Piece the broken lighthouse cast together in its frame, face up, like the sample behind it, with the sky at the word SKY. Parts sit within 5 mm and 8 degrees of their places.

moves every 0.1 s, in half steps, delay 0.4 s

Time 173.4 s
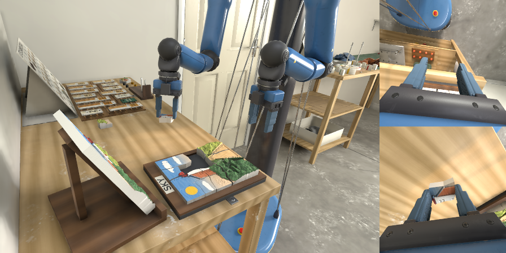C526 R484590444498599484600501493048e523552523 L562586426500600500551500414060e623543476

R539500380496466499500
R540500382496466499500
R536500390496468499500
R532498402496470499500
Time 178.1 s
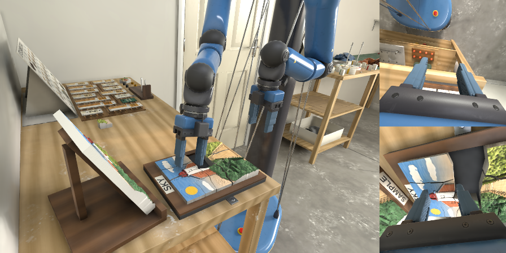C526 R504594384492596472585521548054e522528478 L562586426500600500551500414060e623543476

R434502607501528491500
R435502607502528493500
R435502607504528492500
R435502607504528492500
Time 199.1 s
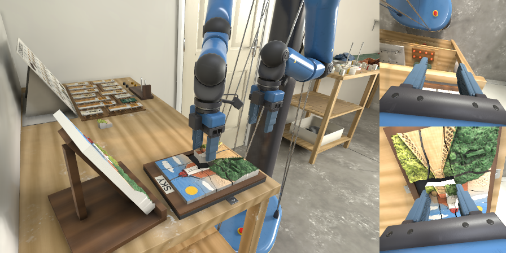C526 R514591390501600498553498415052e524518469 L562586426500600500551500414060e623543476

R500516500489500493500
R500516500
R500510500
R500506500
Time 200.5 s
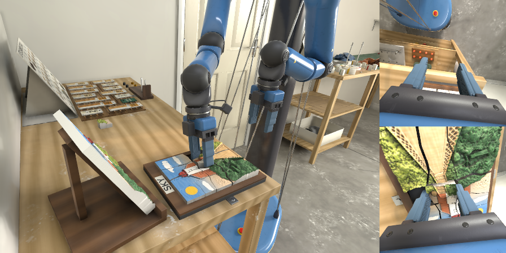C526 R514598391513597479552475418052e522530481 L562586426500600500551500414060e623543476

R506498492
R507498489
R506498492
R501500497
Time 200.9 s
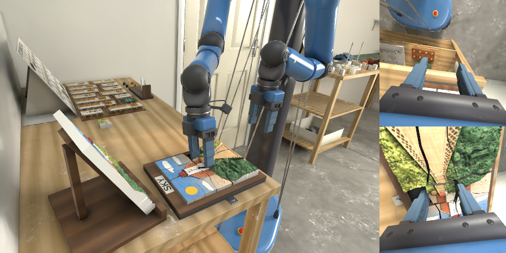C526 R514598391513597479552475418059e522530481 L562586426500600500551500414060e623543476

R497500505
hold
hold
hold
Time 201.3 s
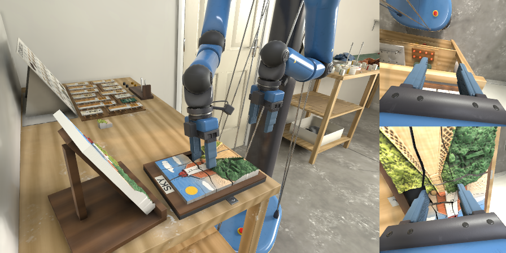C526 R515598389513597479552476418059e522529479 L562586426500600500551500414060e623543476

R500476500
R493456504
R459460528503500503500
R423476554506500504497
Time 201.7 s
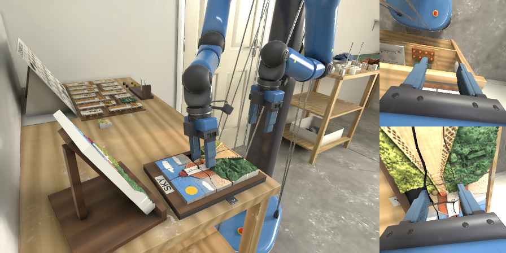C526 R515598390513597479552475418058e522530479 L562586426500600500551500414060e623543476

R402490569507500502500
R395500573508500504500
R395506573508500504500
R397506573508500504500
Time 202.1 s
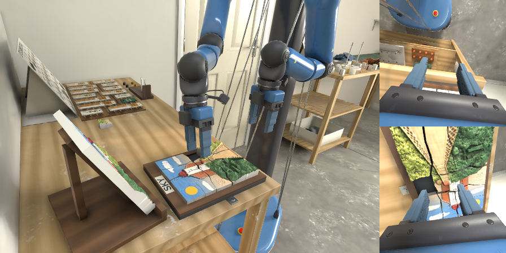C526 R509591394512597480553477418058e521532482 L562586426500600500551500414060e623543476

R399504570508500506500
R397506573508500506500
R395506573508500504500
R395504571508500504500
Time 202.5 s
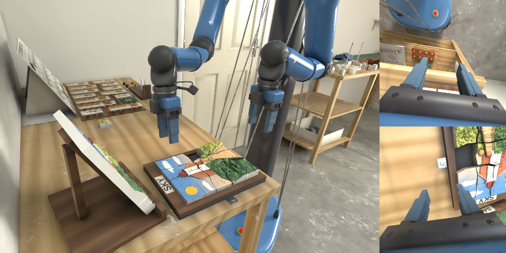C526 R486591409510598485553482417055e513536491 L562586426500600500551500414060e622543476

R397504571508500506500
R397504571508500506500
R397504571508500506500
R399504572508500504500
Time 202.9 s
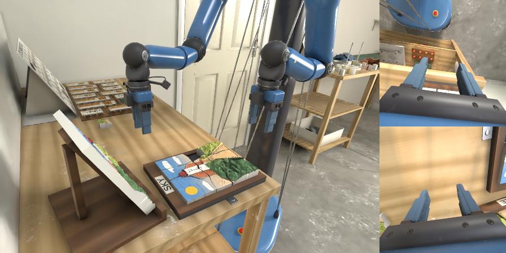C526 R463592425506599490554488417055e505538496 L562586426500600500551500414060e623543476

R404502568506500504500
R413502562506500504500
R434502544506500504500
R459500528
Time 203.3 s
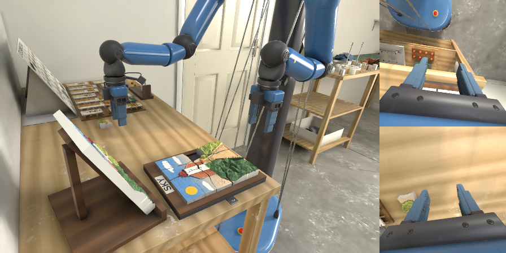C526 R440593441503600496554495416055e496535500 L562586426500600500551500414060e623543476

R481500514
R495498504
hold
hold
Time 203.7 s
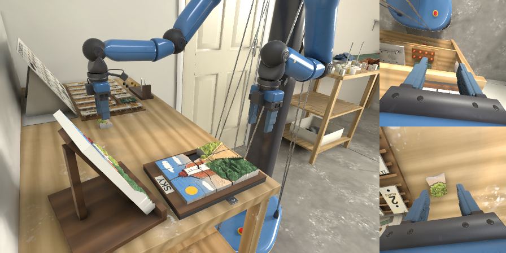C526 R423594452501600500554499416055e486531502 L562586426500600500551500414060e623543476

hold
hold
R507520502500492500500
R512536505500486500500
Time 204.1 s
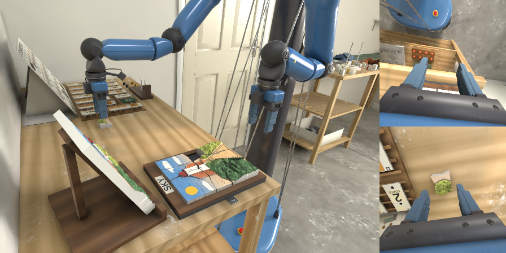C526 R422593454500600500554500416055e485530503 L562586426500600500551500414060e623543476

R508538504500490500500
R503532501
R500522500
R500512500500500500460
R500504500500500500460
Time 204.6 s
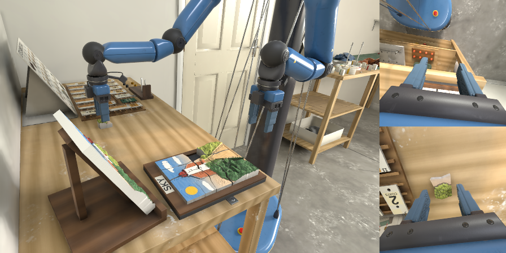C526 R423598454500600500559500419055e485531503 L562586426500600500551500414060e623543476

R500500500500500500460
hold
R500500500500500500460
R500500500500500500460
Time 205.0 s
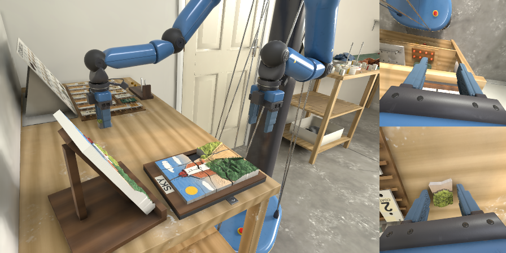C526 R423603454500600500560500420055e485530503 L562586426500600500551500414060e623543476

R500496500
R500478500
R506456498500496500500
R530440482500470500500
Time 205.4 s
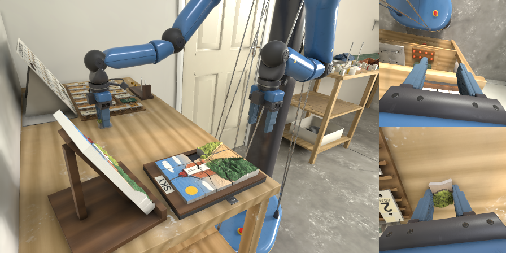C526 R423603454500600500560500420039e485530503 L562586426500600500551500414060e623543476

R558440465500440500500
R580462449500416500500
R594488440500400500500
R599500437500394500500
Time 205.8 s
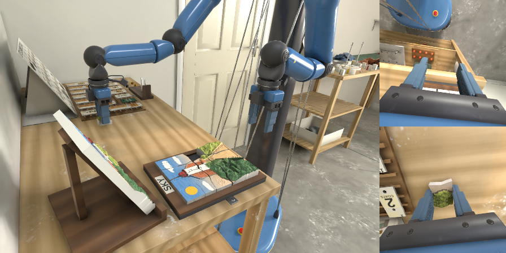C526 R423598454500600500561500421039e486531503 L562586426500600500551500414060e623543476

R599502437500394500500
R598502437502396499500
R596502438500396500500
R596500438499396498500
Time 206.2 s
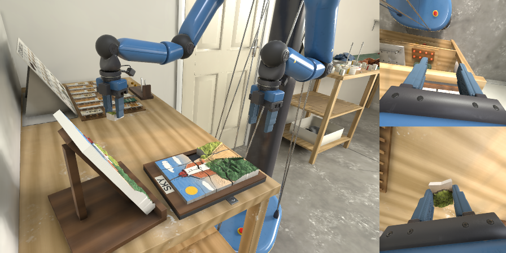C526 R440590444500600500595500468039e495536501 L562586426500600500551500414060e623543476

R599500437499394498500
R599500437500394500500
R598502437500396500500
R596500438499396498500
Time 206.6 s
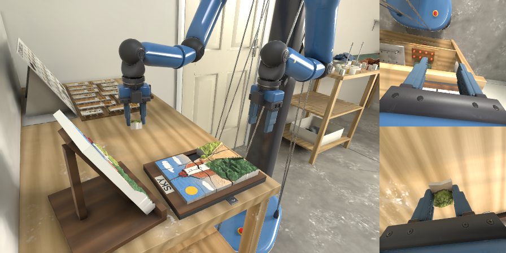C526 R461590430499600500589500546039e505538497 L562586426500600500551500414060e623543476

R596500440499396498500
R591500442498402501500
R584500448500410500500
R563500461499432498500
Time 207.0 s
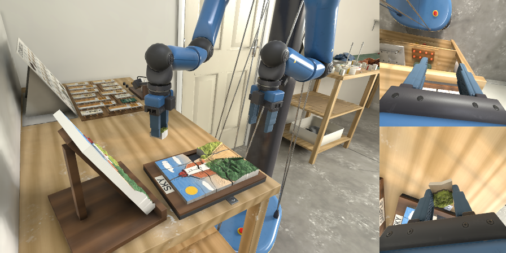C526 R483591416499600500528500596039e513536490 L562586426500600500551500414060e623543476

R538500475499458498500
R517500488497480499500
hold
R499498503500500500500
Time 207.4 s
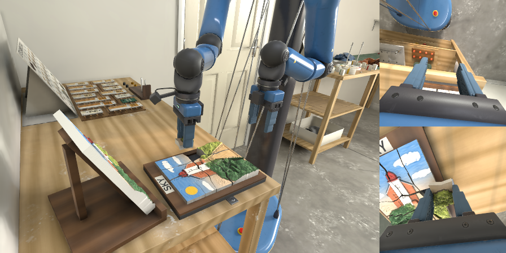C526 R503591404499600501455499589039e520531481 L562586426500600500551500414060e623543476

hold
R500500500
R500506500494500496500
R501512502486500490500
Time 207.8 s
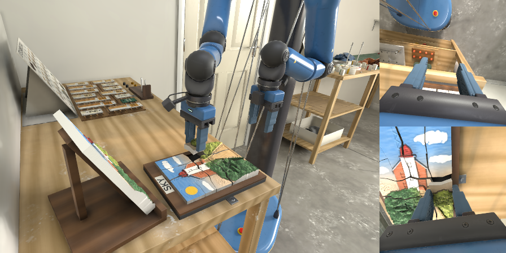C526 R509591400500600500438500578039e522529479 L562586426500600500551500414060e623543476

R499516504478500484500
R497516505474500479500
R497514505475500481500
R497514503480502483500
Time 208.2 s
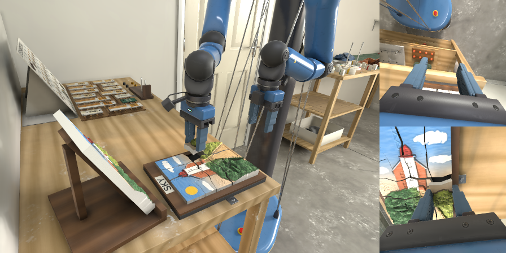C526 R508591400501600498438502579039e522530480 L562586426500600500551500414060e623543476

R499516503489500491500
R500514500
R502510499
R499506498
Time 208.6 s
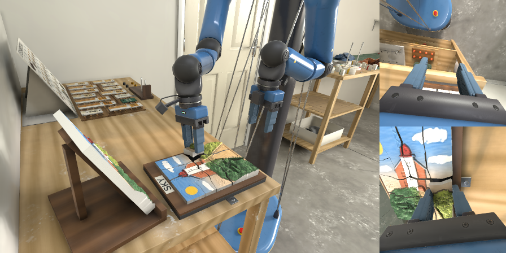C526 R508595401515597481440524576039e520537489 L562586426500600500551500414060e622543476

R500504500
hold
hold
hold
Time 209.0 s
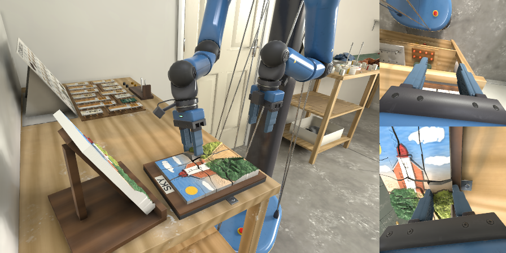C526 R508598401519595476441530575039e519539492 L562586426500600500551500414060e623543476

R501500502500500500510
R501500502500500500506
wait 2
R499502503
hold
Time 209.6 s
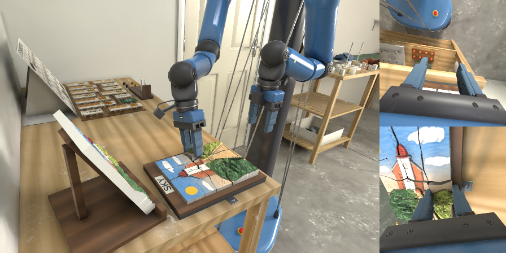C526 R508598401518595476441530575039e519539492 L562586426500600500551500414060e623543476

hold
hold
R498484501
R498462501
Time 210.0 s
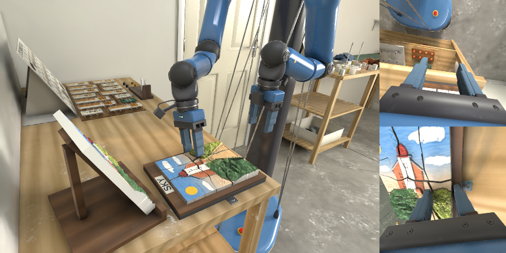C526 R508598401519595476441530575045e519539492 L562586426500600500551500414060e623543476

R499430492499498503500
R501408483498494507540
R501396470498486513540
R500398462498482520540
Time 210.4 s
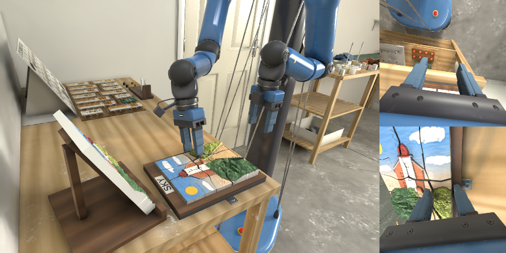C526 R508596401519595476441530575045e519539492 L562586426500600500551500414060e623543476

R501398456498480521540
R501400458498480521528
R500406460498482520500
R500418466499484517500
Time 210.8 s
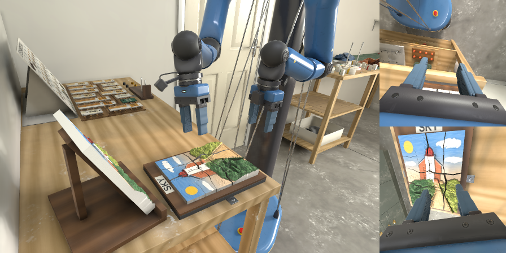C526 R508576397513596476434527570059e519536488 L562586426500600500551500414060e623543476

R498442475500488513500
R499464484501492508500
R499482492
hold
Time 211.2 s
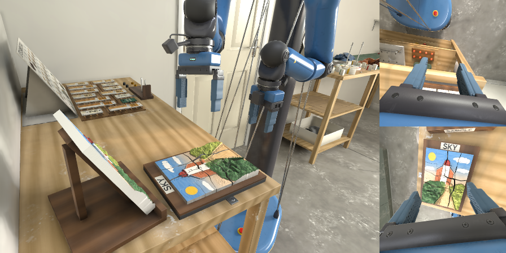C526 R508555387501597475421516559094e521527477 L562586426500600500551500414060e623543476

hold
hold
hold
hold
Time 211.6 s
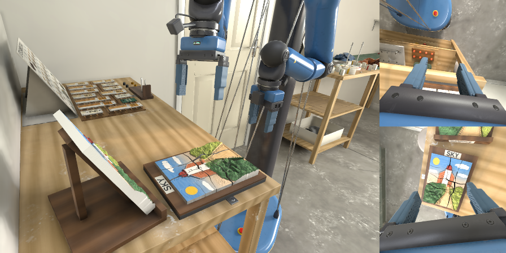C526 R508548384498597476417512555094e522521472 L562586426500600500551500414060e623543476

hold
hold
hold
hold
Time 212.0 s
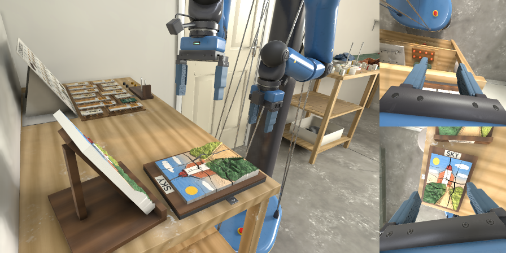C526 R508548384498597476418512555094e522521472 L562586426500600500551500414060e623543476

hold
hold
hold
hold
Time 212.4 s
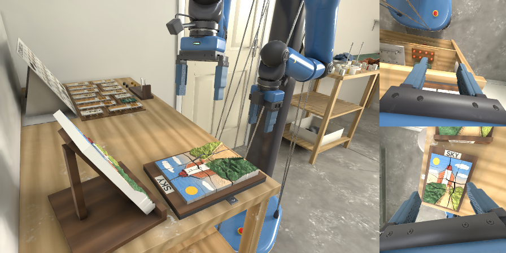C526 R508548384498597476418512555094e522521472 L562586426500600500551500414060e623543476

done
